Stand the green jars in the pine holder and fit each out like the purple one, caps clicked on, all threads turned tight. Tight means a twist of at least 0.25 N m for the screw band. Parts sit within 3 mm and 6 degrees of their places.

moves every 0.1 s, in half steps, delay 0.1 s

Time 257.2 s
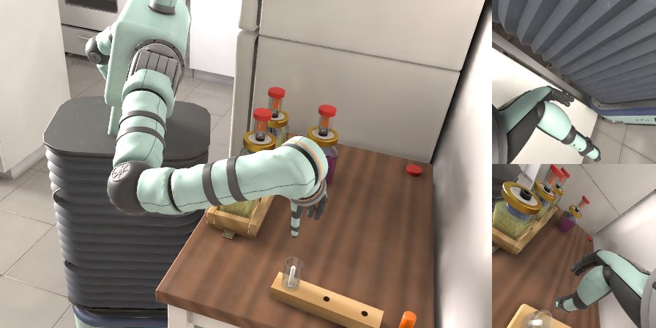C533 R537642421501600501557499582050t513508605i518570605m504572605e462625421 L448752625500600500432500573081t513510603i518411604m503411605e393650636

R485526463t500503500i500498500m500499500
R492510484497498501500t500498500i500501500
R497500497
R499498502500500500500i500503500
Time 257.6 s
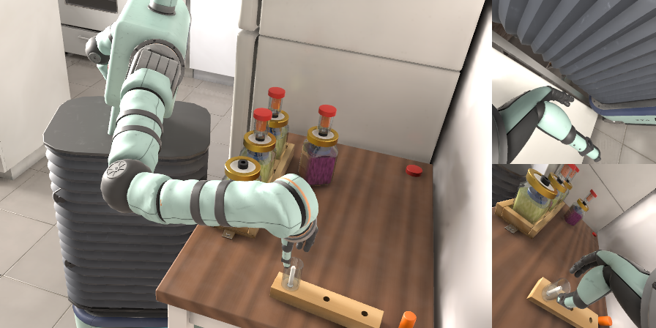C533 R533650411501600500555499584044t513512605i518567605m504569605e460624420 L448752625500600500432500573081t513510603i518411604m503411605e393650636

hold
hold
R501506503
R503516503
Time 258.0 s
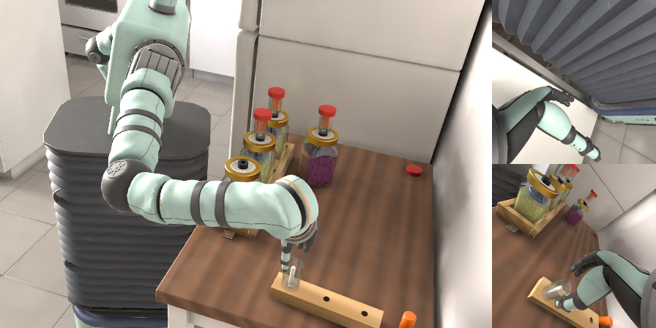C533 R533650411501600501555499584050t513508605i518570605m504570605e460624420 L448752625500600500432500573081t513510603i518411604m503411605e393650636

R502522501
R500524500
R499522502
R498518504
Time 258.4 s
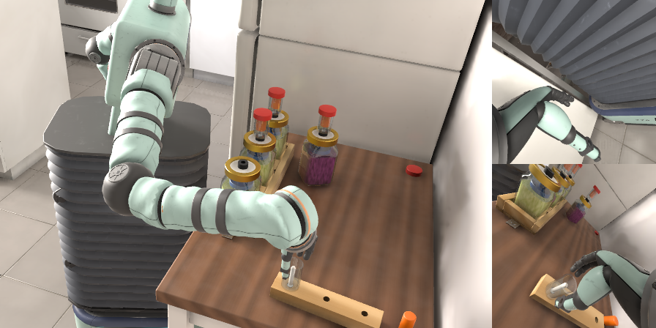C533 R534655411500600501555499584050t513508605i518570605m504570605e460627421 L448752625500600500432500573081t513510603i518411604m503411605e393650636

R498508504
hold
R499496502
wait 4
R499494502
hold
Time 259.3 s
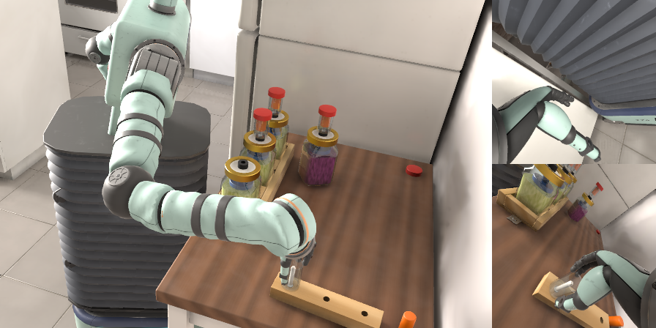C533 R534658411501600501555499584050t513508605i518570605m504570605e460628421 L448752625500600500432500573081t513510603i518411604m503411605e393650636

hold
hold
R499498502t500504500i500495500m500495500
hold
Rt500504500i500495500m500495500
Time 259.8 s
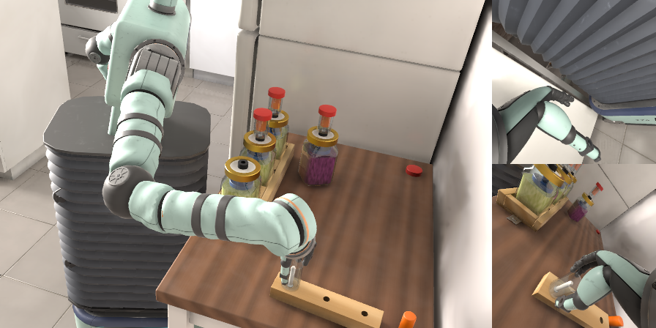C533 R534658411501600501555499584046t513509605i518568605m504568605e460628421 L448752625500600500432500573081t513510603i518411604m503411605e393650636

R499494502t500504500i500495500m500495500
Rt500504500i500495500m500495500
Rt500504500i500495500m500495500
Rt500504500i500495500m499495500
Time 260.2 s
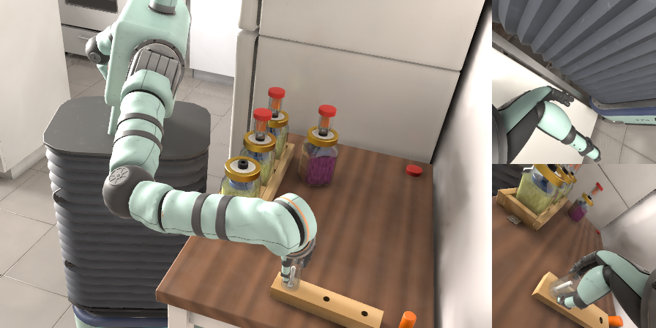C533 R534658411501600501555499584036t513514605i518562605m504562605e460628421 L448752625500600500432500573081t513510603i518411604m503411605e393650636

Rt500505500i500495500m499495500
Rt500505500i500495500m500495500
R497494501t500500499i500499500m500494500
R497484501t500504499i500498499m500499499
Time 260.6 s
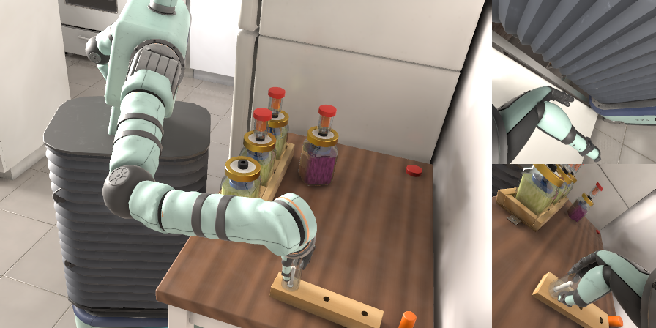C533 R534658411501600501555499584029t513516605i518559606m503557606e460628421 L448752625500600500432500573081t513510603i518411604m503411605e393650636

R499472502t500510498i500495499m500498499
R498464504t501516497i499492498m500498498
R497456507t501512498i499493499
R487440527500496500500e493488497
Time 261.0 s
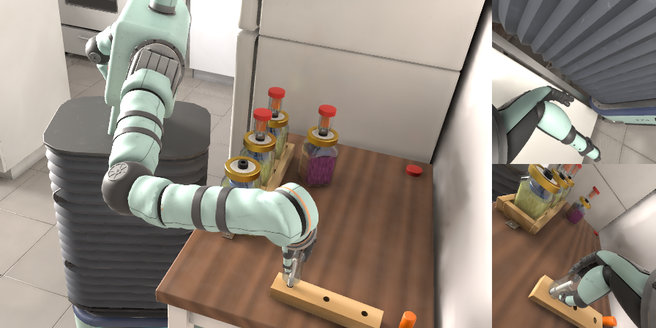C533 R534652412501600500555499584027t513518604i518558605m503557605e460626421 L448752625500600500432500573081t513510603i518411604m503411605e393650636

R476430553500490500500i500492498m501496499
R466428577500486500500t501512498
R456432596500482500500t501513498i500491498
R451436603502480501500t501515497i499491498m500495499
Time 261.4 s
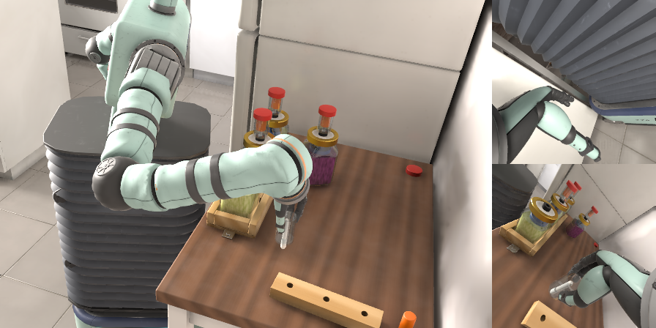C533 R529640422501600500549500587027t513517604i518558605m504557605e457623420 L448752625500600500432500573081t513510603i518411604m503411605e392650636

R453436604502480501500
R453436604502480501500i499490497m500495498
R453440604502480501500
R454456600502482501500e525516502
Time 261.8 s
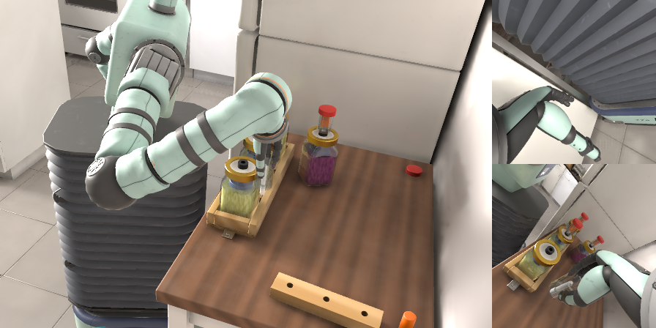C533 R518624447501600499534500594027t513518605i518558605m503557605e454623420 L448752625500600500432500573081t513510603i518411604m503411605e393650636

R459474589504484502500
R470490568504486502500
R479500545502490501500
R488500523
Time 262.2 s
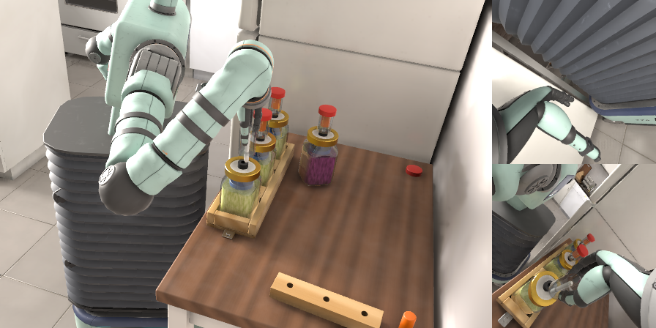C533 R510620464501600500524500597027t513518605i518558605m503557605e459626421 L448752625500600500432500573081t513510603i518411604m503411605e392650636

hold
hold
R499498502502500501500
hold
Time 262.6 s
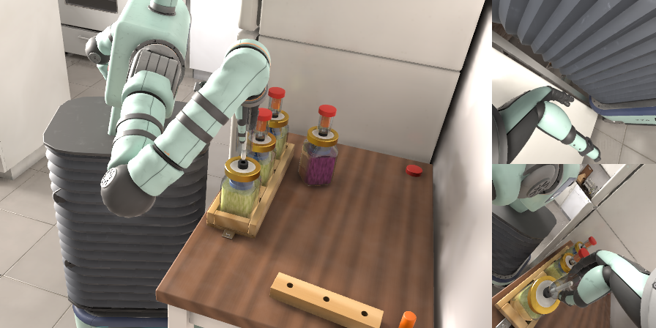C533 R509620466501600500523499597027t513518605i518558605m503557605e460627421 L448752625500600500432500573081t513510603i518411604m503411605e392650636

R498498504
R498500506
R498506506
R499512502
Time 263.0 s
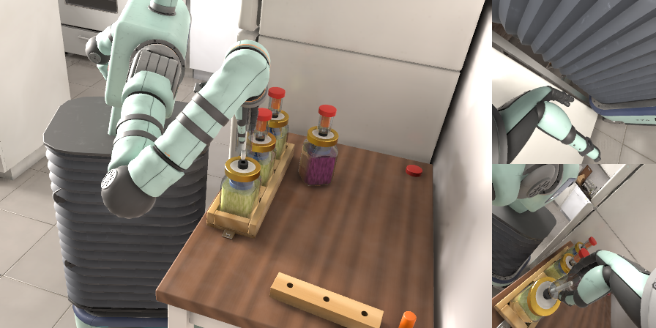C533 R509621466501600501523499597027t513518605i518558605m503557605e460628421 L448752625500600500432500573081t513510603i518411604m503411605e392650636

R499514502
R499514502
hold
hold
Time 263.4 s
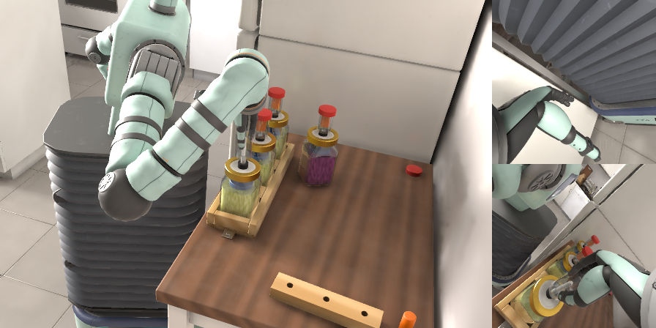C533 R509625466501600501523499597027t513518605i518558605m503557605e458630422 L448752625500600500432500573081t513510603i518411604m503411605e392650636

R499498502
hold
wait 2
R500510500
R500522500
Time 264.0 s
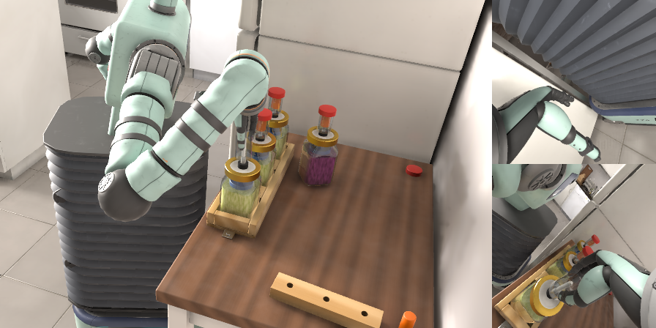C533 R509625466501600501523499597027t513518605i518558605m503557605e458631422 L448752625500600500432500573081t513510603i518411604m503411605e392650636

R500514500
hold
hold
Rt501511497i500493498m500497499
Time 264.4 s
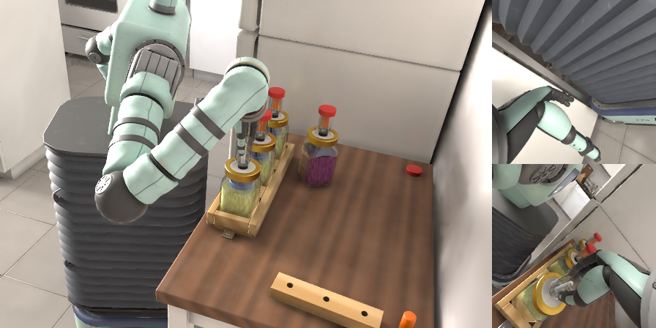C533 R509628466501600501523499597027t513518605i518558605m503557605e456632423 L448752625500600500432500573081t513510603i518411604m503411605e392650636

R497498501t500504500i500498500m500499500
R497496501t500499500i500501500m500501500
Rt500499500i500501500m500501500
R499496502t500498500i500502500m500502500
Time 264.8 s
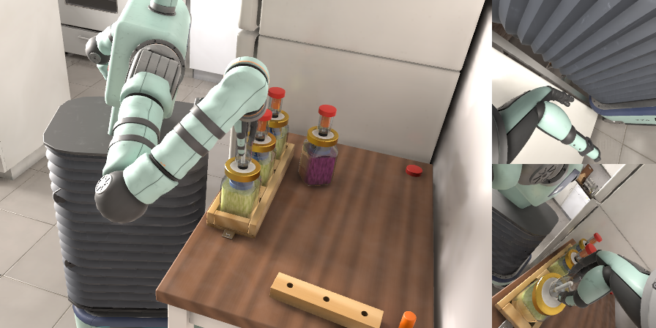C533 R509628466501600501523499597030t513516605i518559605m503558605e456632423 L448752625500600500432500573081t513510603i518411604m503411605e392650636

R499492502t500498500i500502500m500503500
R499482502t500495500i500506500m500507500
R500468500t500493500i500509500m500510500
R508448501t500495500
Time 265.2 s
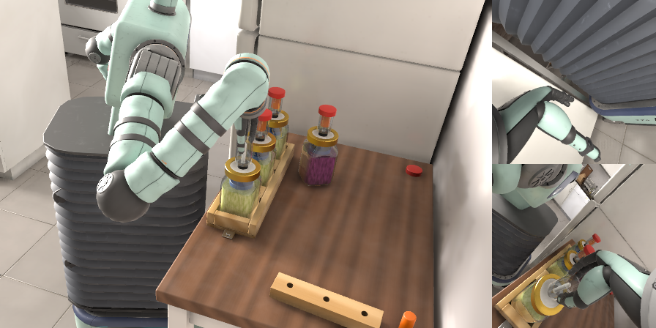C533 R509625466501600501523499597037t512513605i518563605m503562605e457631422 L448752625500600500432500573081t513510603i518411604m503411605e392650636

R523434503
R552438504i500502500m500502500
R576452505
R569468505e546446500
